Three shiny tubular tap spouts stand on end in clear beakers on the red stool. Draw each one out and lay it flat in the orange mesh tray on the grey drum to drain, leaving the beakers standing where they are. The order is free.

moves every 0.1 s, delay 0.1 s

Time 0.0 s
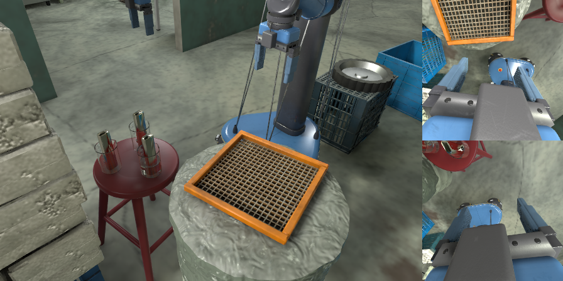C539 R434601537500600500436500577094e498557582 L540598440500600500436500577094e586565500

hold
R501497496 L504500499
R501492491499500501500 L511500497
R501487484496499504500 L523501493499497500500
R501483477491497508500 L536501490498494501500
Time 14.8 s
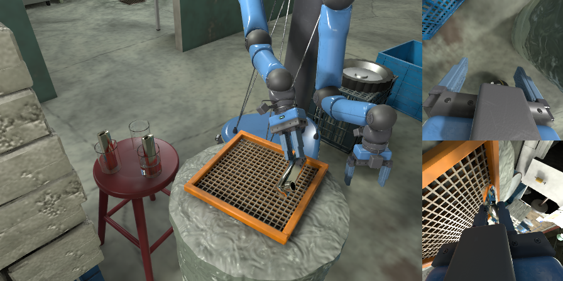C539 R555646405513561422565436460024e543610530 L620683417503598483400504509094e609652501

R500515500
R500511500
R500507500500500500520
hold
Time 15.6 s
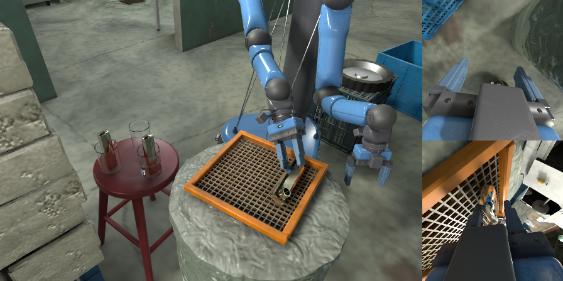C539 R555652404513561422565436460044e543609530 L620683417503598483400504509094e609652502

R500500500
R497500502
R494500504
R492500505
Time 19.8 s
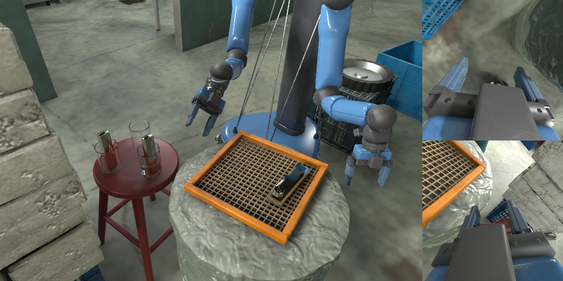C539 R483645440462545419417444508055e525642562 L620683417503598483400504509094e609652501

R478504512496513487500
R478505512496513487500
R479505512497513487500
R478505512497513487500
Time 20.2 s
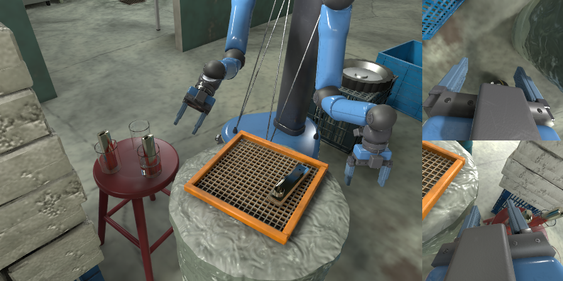C539 R474648446456549425411463528055e523642563 L620683417503598483400504509094e609652501

R478504512497513487500
R479505512497513487500
R478505512497513487500
R478505512497513487500
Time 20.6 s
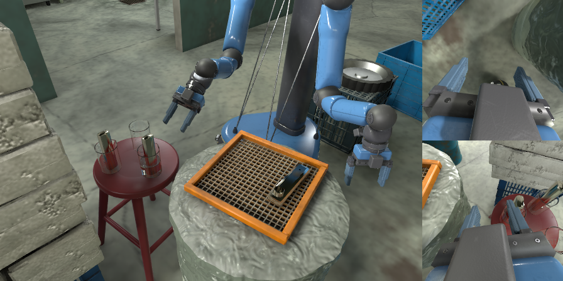C539 R464650451452555431413483547055e520641563 L620683417503598483400504509094e609652501

R474505514497513488500
R472506516497512489500
R475506514498508492500
R481504511499503496500
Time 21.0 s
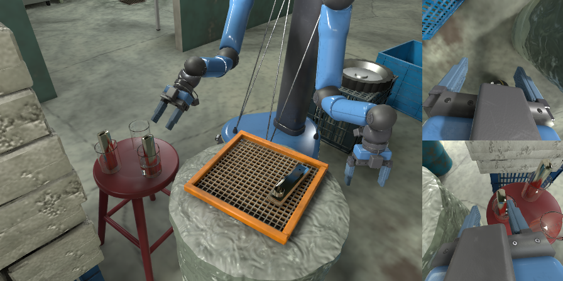C539 R452653458450560437421499561055e515640563 L620683417503598483400504509094e609652501

R490501506500501499500
R497500502
hold
hold
R498508497
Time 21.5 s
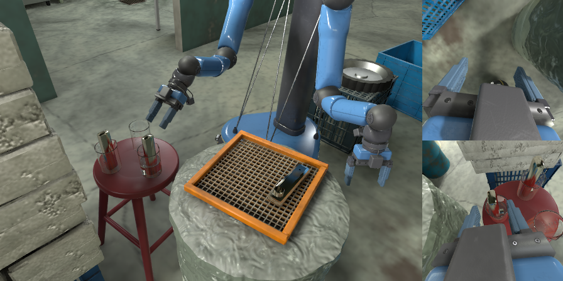C539 R450653459450560438422500562055e514640564 L620683417503598483400504509094e609652501

R496517494
R493525491
R492529489
R493525491
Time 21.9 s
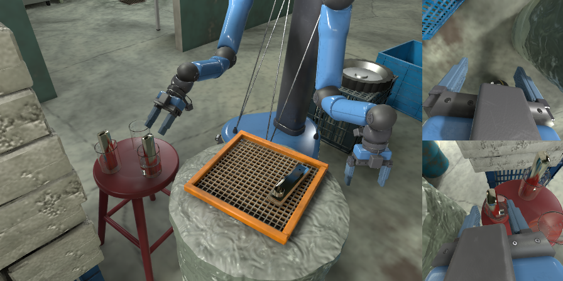C539 R447662456450560438422500562055e513639562 L620683417503598483400504509094e609652501

R496516494500500500460
R498508497500500500460
R499504499499500500460
hold
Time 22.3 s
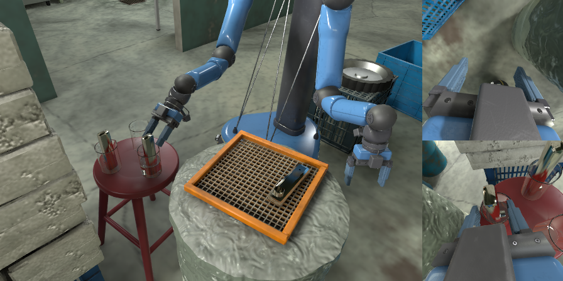C539 R446668453450560438422500562055e512638561 L620683417503598483400504509094e609652501

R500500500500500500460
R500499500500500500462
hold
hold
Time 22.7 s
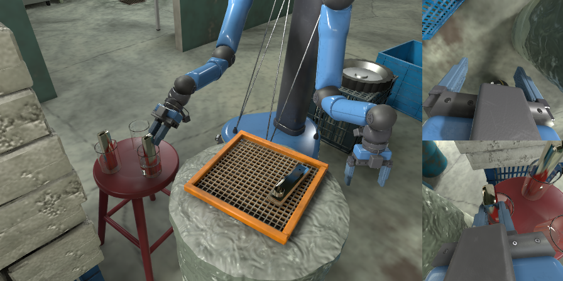C539 R446669453450560437422500562024e512638561 L620683417503598483400504509094e609652501

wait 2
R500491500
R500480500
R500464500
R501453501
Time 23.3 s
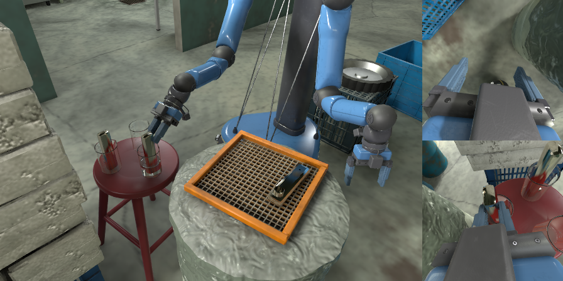C539 R446663453450560437422500562025e512637560 L620683417503598483400504509094e609652501

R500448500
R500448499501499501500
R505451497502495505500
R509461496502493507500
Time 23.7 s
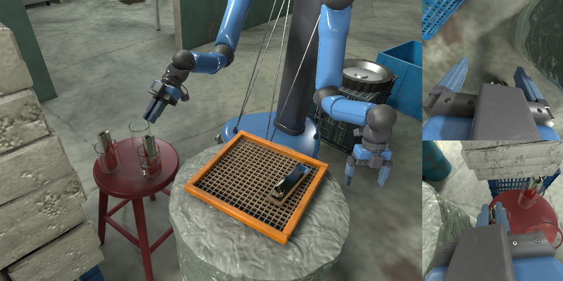C539 R446640453450560437421498561000e510633556 L620683417503598483400504509094e609652501

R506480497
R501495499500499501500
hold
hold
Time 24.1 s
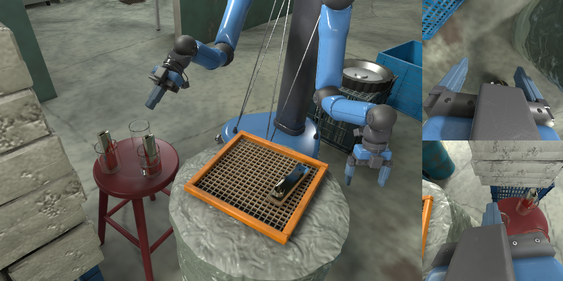C539 R448632452451558435418493556000e510632555 L620683417503598483400504509094e609652501

hold
R501504502500500500540
R502511504500501499540
R504522507499505498540
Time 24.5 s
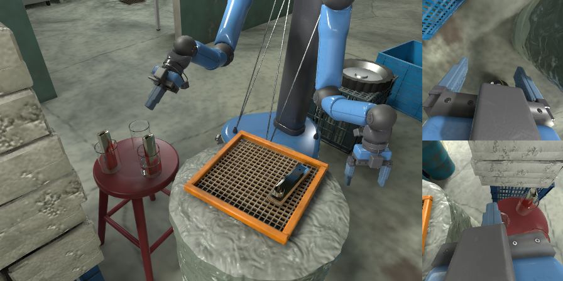C539 R448634453451558435418493557000e510634556 L620683417503598483400504509094e609652501

R505531510499508497540
R505535511499509496540
R505533511499508496536
R504525508499505498500
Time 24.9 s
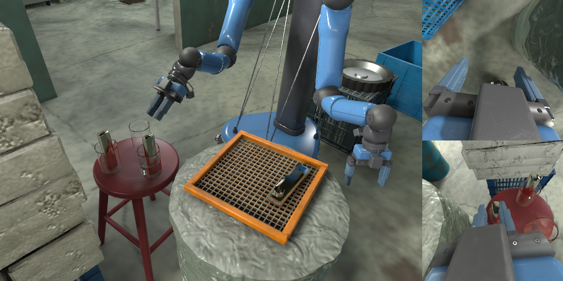C539 R450647457447560440425498566041e515639561 L620683417503598483400504509094e609652501

R503515505
R501506502500501500500
hold
hold
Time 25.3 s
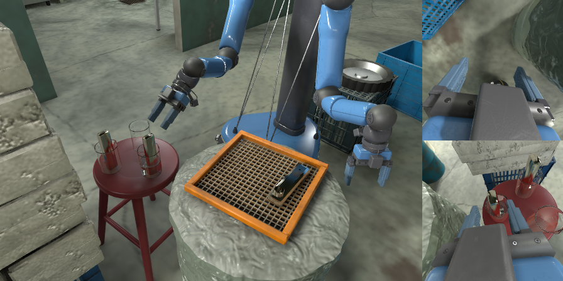C539 R451653459445560442427500569055e516640563 L620683417503598483400504509094e609652501

hold
R498508498500499500500
R495517495500498500500
R492525492500497500500
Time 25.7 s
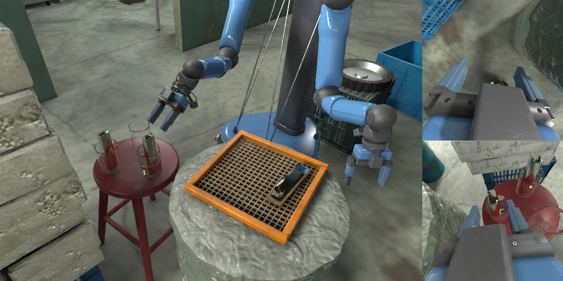C539 R450657458446560441426500567055e515640563 L620683417503598483400504509094e609652501

R491529491500497500500
R492525493
R494515495499499500460
R497508497500500500460
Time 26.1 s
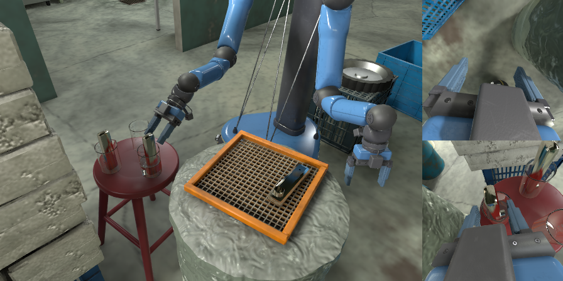C539 R447667454448560439424500565055e513638561 L620683417503598483400504509094e609652501

R499505499500500500460
hold
R500501501500500500460
hold
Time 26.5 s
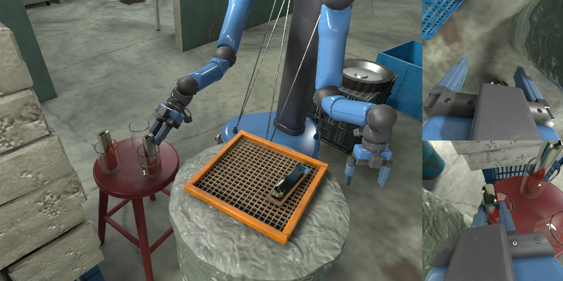C539 R446669454448560439424500565024e513638561 L620683417503598483400504509094e609652501

hold
R500500500
hold
hold
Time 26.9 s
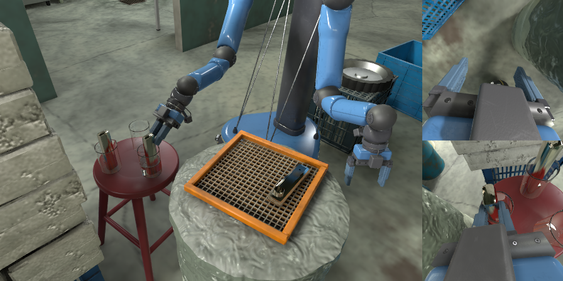C539 R446669454448560439424500565024e513638561 L620683417503598483400504509094e609652501

hold
hold
hold
hold
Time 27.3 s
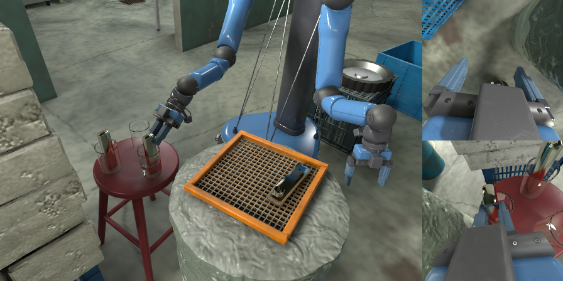C539 R446669454448560439424500565024e513638561 L620683417503598483400504509094e609652501

R500492500
R500481500
R500463499
R500451500
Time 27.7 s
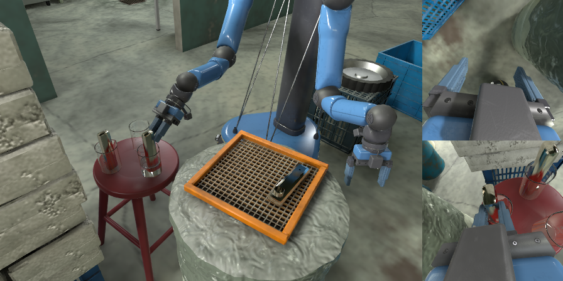C539 R446661454448561440424500565024e513637560 L620683417503598483400504509094e609652501

R500444500
R501444499500499501500
R505448496501495505500
R510455494502491510500
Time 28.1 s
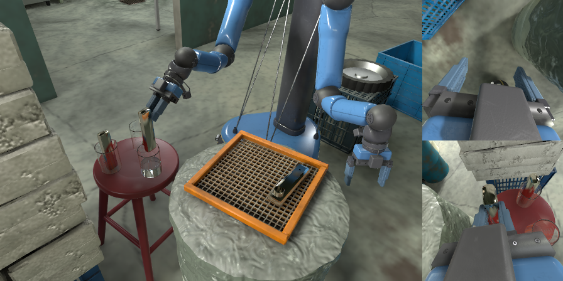C539 R447638453448560439422497563024e511633556 L620683417503598483400504509094e609652501

R514467493502489512500
R516479492503487513500
R519487491503487513500
R521491490503487513500
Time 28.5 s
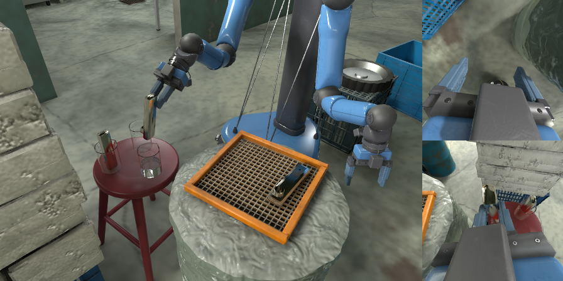C539 R454628450450553432414479547024e513633554 L620683417503598483400504509094e609652501

R521493490503487513500
R521495490503487513500
R522498491503487514500
R522500491503487514500
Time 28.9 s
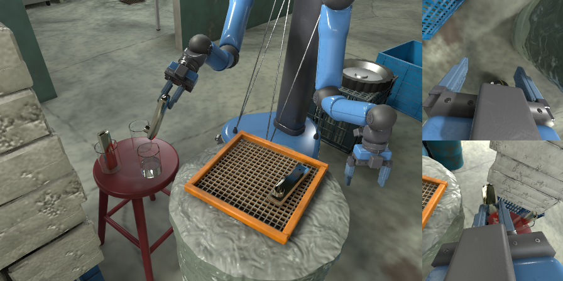C539 R464626445454547425413459527024e517635555 L620683417503598483400504509094e609652501

R522501490503487513500
R522501490504487513500
R522503491504487513500
R522503491503487513500
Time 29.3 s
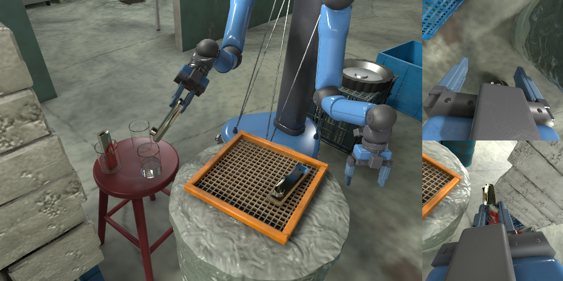C539 R474627441461543419420441507024e520637556 L620683417503598483400504509094e609652501

R522503491503487513500
R522503491503487513500
R522504491503487513500
R522504491503487514500
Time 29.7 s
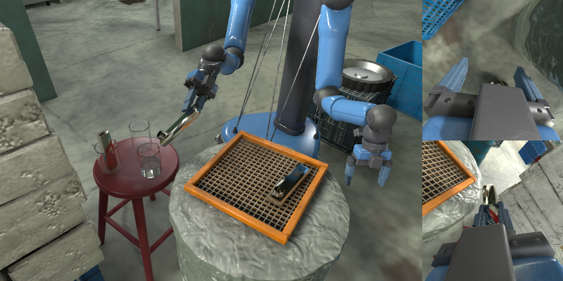C539 R483629436470541414434426488024e522638557 L620683417503598483400504509094e609652501

R522504491504487513500
R522504491504487513500
R522503491503487513500
R522503492503487513500
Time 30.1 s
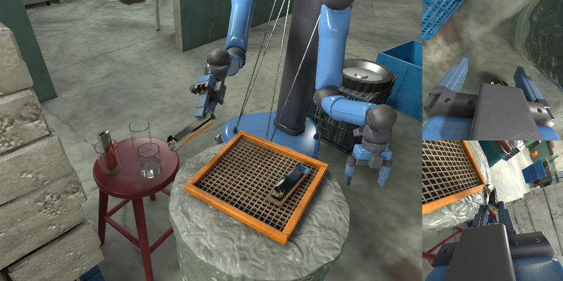C539 R493631432479541411454416472024e524637556 L620683417503598483400504509094e609652501

R522504492503487514500
R522504492503487513500
R522504491503487513500
R522504491503487513500
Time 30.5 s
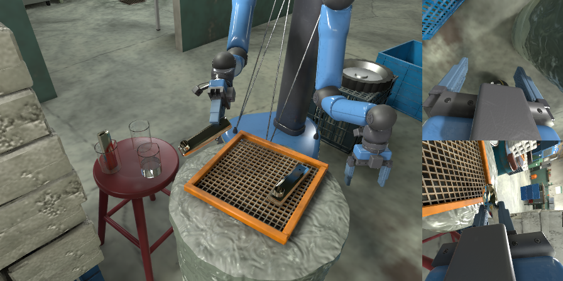C539 R503634428489543410479411460024e525636554 L620683417503598483400504509094e609652501

R522504492503487513500
R522504493503487514500
R522504492503487514500
R522505492504487513500
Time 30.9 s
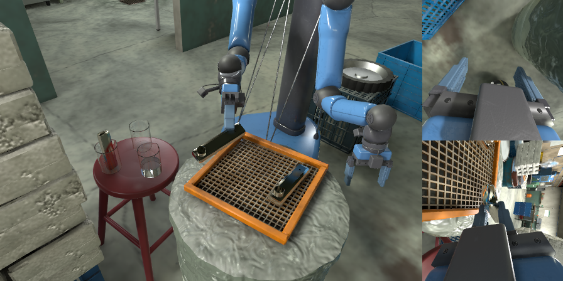C539 R513636424498547412506412453024e527634551 L620683417503598483400504509094e609652501

R521505492504488513500
R521504492503488513500
R522505493503487513500
R521505493503487513500
